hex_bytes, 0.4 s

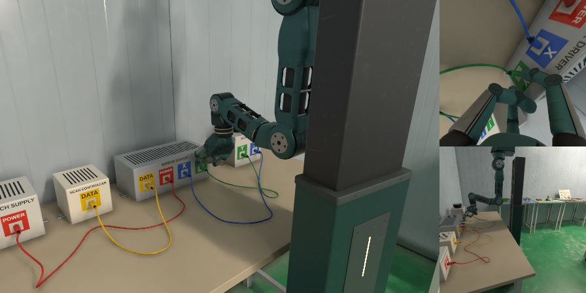R -41 430 1023, -38 81 45, -52 -59 61, 35, tips 0 29 106, 21 12 152, -20 12 152. Base. Camera 1324, 0 33 94, 100 0 0

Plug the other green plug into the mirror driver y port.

4AE7D953D6A37AF7BDC34800800800800800800800800800800800800
